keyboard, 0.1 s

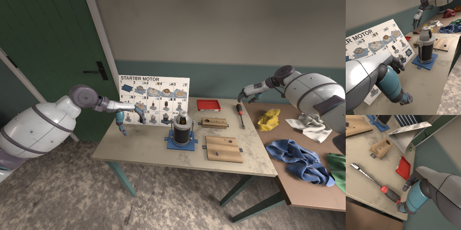R 489 522 695, 8 94 32, -98 1 21, 26, tips 22 26 153, 22 90 154, 9 54 92. L -197 484 433, 23 95 -20, -66 0 -75, 84, tips 22 -6 153, 34 -110 155, 9 -110 154. Base. Camera 610, 0 69 73, 100 0 0

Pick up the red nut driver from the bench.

R> a2 f14 w1 x3 thumb -2 -9 2 index -2 9 2 middle 0 0 2
